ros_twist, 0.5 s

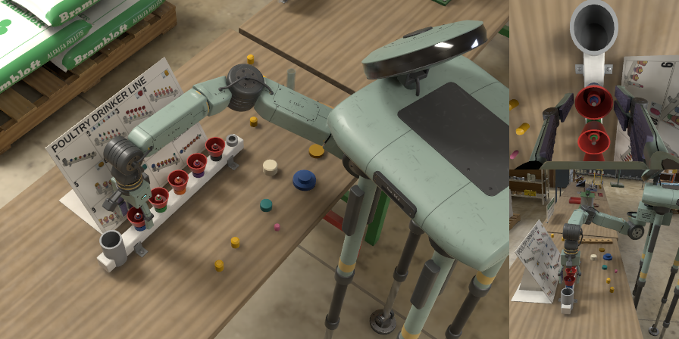R 471 551 100, 0 0 -100, 97 26 0, 67. Base. Camera -473 857 1528, 50 -35 -79, -58 -81 0

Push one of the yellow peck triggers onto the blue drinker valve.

twist: {linear: {x: -0.020, y: -0.012, z: 0.091}, angular: {x: 0.00, y: 0.00, z: 0.00}}
gripper: {position: 0.043}
cmd_vel: {linear: {x: 0.000, y: 0.000}, angular: {z: 0.000}}
